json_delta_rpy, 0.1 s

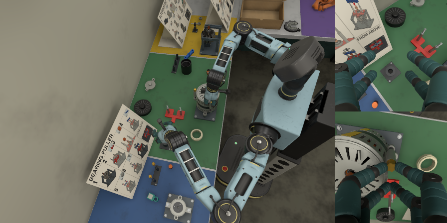R 366 18 175, 8 3 -100, -40 92 0, 9, tips 19 -12 130, 19 13 131, -19 4 131, -19 -7 131. L 494 299 235, 61 -28 -74, -42 -91 0, 47, tips 19 32 131, 19 -32 131, -19 -32 131, -19 32 131. Base. Camera 168 585 1198, 32 -36 -88, -87 -48 -12

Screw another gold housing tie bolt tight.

{"right": {"rotation": {"roll": 0.2, "pitch": -0.1, "yaw": -0.3}, "grip": 0.09, "thumb": {"thumb_x": -0.1, "thumb_y": -3.8, "thumb_z": 1.0}, "index": {"index_x": 0.0, "index_y": 5.2, "index_z": 1.5}, "middle": {"middle_x": 0.0, "middle_y": 5.6, "middle_z": 2.0}, "ring": {"ring_x": 0.0, "ring_y": -5.3, "ring_z": 1.6}}}
